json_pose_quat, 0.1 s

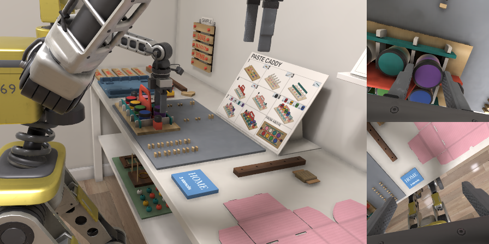R 420 -200 408, 0 0 -100, -19 -98 0, 110. L 331 349 78, 0 0 -100, 19 -98 0, 47. Base. Camera 131 -798 487, 23 90 -37, 97 -23 6
{"right": {"position": [0.420, -0.200, 0.408], "rotation": [0.001, -0.995, 0.095, 0.001], "gripper": 0.110}, "left": {"position": [0.331, 0.349, 0.078], "rotation": [0.001, -0.995, -0.098, 0.000], "gripper": 0.047}, "base": [0.000, 0.000, 0.000]}

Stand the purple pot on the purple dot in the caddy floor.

{"left": {"position": [0.331, 0.349, 0.067], "rotation": [0.000, -0.995, -0.098, -0.001], "gripper": 0.045}}
